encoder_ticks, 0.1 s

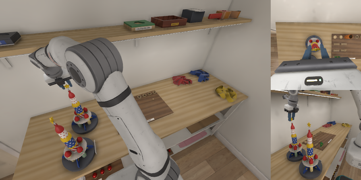R joints -29 26 84 -16 55 32, 636 263 1165, 36 -6 -93, 6 -99 9, 30. Torso joints 547. Camera 0 115 1586, 68 -31 -66, -42 -91 0
1716,2339,3003,1863,2671,2417,30,547

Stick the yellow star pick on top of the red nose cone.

1716,2339,3003,1863,2671,2417,46,547
